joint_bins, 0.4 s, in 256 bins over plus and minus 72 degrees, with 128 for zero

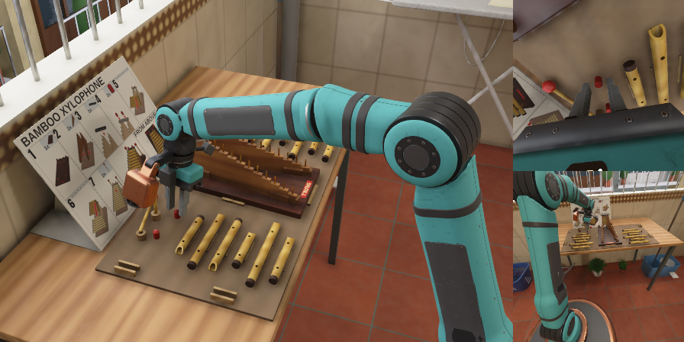R joints 28 17 94 11 69 -95, 741 -314 818, 8 15 -98, -89 45 0, 28. Camera 432 609 1646, 10 -79 -60, -99 -13 0

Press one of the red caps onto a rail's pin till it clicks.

128 128 129 128 127 128 65
